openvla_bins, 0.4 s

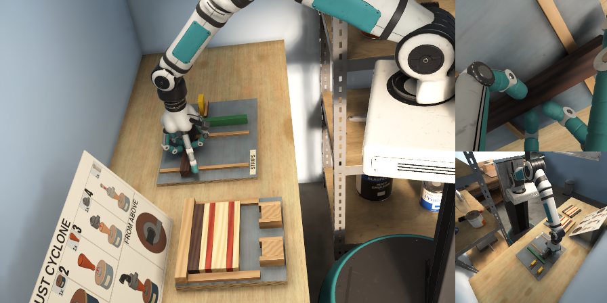R -116 -12 1478, 15 74 66, -99 8 13, 26, tips 0 -21 133, 109 -35 133, 12 17 133, -12 17 133, -107 -35 134. Base. Camera 985, -14 -74 -66

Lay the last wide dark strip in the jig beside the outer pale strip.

128 127 127 128 128 128 36 128 128 128 130 127 126 128 128 128 128 128 128 129 128 129 128 128 128
